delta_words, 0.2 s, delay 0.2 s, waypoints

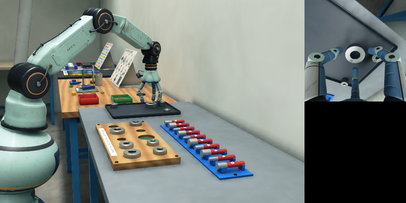R -5 348 1710, 0 100 0, 96 0 28, 71, tips 0 -44 147, 37 22 147, -38 22 147. Base. Camera 380, 0 20 98, 100 0 0

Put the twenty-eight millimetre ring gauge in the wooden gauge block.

R left 1 down 16 tipleft 1 open 1t500500500i501500500m500500500 B500500500
